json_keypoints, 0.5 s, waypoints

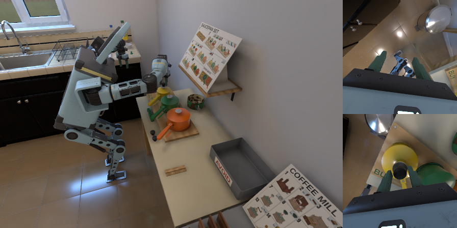R 572 18 902, 1 -1 -100, 71 -71 1, 43. L 300 424 935, -1 0 -100, 66 -75 -1, 70. Base. Camera 230 -1246 1602, 24 75 -62, 95 -31 -1
{"right": {"points": [571.8, 18.8, 1022.0, 550.3, 40.5, 901.7, 594.7, -4.2, 902.2]}, "left": {"points": [300.8, 423.9, 1054.9, 329.4, 390.6, 934.5, 269.7, 458.2, 935.4]}, "base": [0.0, 0.0, 0.000]}

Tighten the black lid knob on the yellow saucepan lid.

{"right": {"points": [572.8, 18.8, 1022.0, 543.1, 7.3, 902.0, 602.4, 30.0, 902.0]}, "left": {"points": [300.8, 423.8, 1055.0, 329.5, 390.5, 934.5, 269.7, 458.1, 935.4]}, "base": [-0.1, 0.0, 0.000]}
